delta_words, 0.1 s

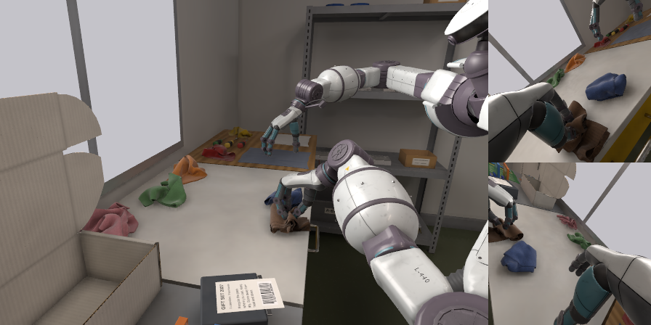R 154 330 1170, 0 100 0, -93 0 -37, 100, tips 21 -2 154, 30 118 155, 6 118 155. L 143 425 821, -16 98 11, 83 19 -53, 1, tips 20 -45 153, 29 -67 155, 5 -66 155. Base. Camera 1273, 0 31 95, 100 -1 0

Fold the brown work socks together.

R right 0 close 1t500500500i500500500m500500500 L right 4 down 4 ccw 1 close 1t504473490i500519492m502509494 B500500500
